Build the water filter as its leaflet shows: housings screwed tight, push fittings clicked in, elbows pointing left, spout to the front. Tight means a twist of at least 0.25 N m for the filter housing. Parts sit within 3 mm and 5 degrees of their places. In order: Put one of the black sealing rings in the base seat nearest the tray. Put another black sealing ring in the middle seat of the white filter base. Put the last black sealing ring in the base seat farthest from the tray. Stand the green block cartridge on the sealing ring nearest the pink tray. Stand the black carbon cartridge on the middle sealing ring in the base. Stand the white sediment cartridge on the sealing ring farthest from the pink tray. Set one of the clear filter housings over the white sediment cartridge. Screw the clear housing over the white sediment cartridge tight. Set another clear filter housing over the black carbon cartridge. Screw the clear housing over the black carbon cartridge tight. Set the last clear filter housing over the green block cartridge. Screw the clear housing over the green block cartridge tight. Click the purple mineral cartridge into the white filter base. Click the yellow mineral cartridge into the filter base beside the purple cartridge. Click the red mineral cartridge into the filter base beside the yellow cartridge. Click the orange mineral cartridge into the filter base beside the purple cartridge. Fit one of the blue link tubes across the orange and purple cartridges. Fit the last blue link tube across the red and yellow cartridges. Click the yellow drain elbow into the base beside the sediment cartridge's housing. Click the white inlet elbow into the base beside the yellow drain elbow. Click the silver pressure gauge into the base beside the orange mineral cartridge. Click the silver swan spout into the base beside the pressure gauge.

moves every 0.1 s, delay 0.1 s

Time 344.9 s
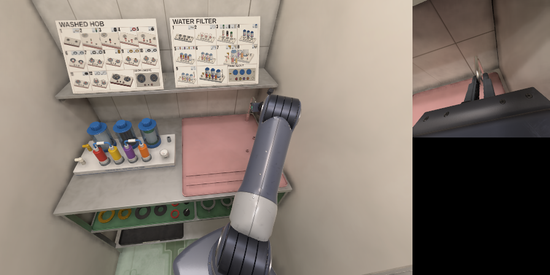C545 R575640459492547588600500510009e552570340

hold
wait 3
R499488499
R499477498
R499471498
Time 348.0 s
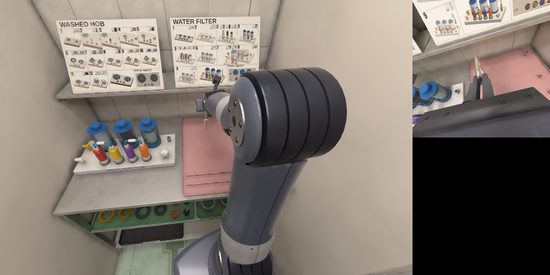C545 R499603401489558581599500513008e520528281

R462499492503501501500
R458502494504501501500
R453504496505501501500
R451509500505500501500
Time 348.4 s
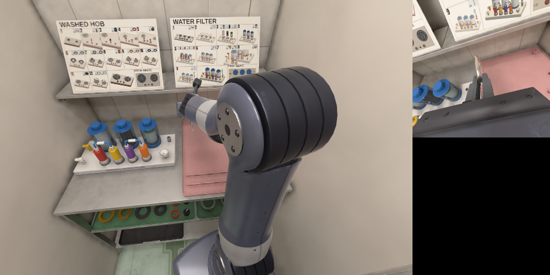C545 R483603398490554583599500512008e517528282

R452513503504500501500
R453517505503500501500
R457520505502500501500
R466523505
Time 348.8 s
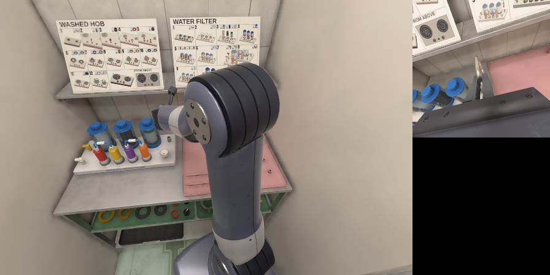C545 R462609399490549586599500511008e507531292

R477523504501500500500
R488518502
R496513500
R500506499
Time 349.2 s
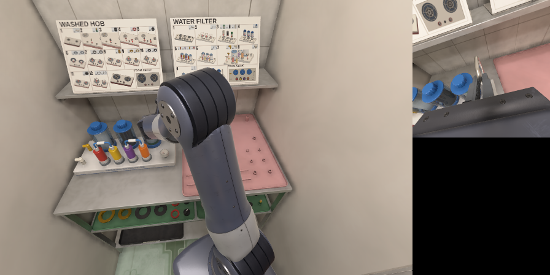C545 R450619401491548587599500511008e497537300

R501502499
hold
hold
hold
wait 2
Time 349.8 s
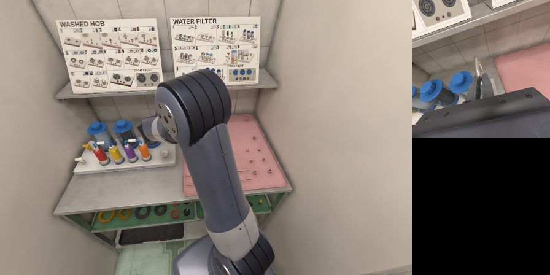C545 R450620401490548587599500511008e496537301

R502499500
R503499500
hold
R501499500
hold
R501500500
R501504500501500501500
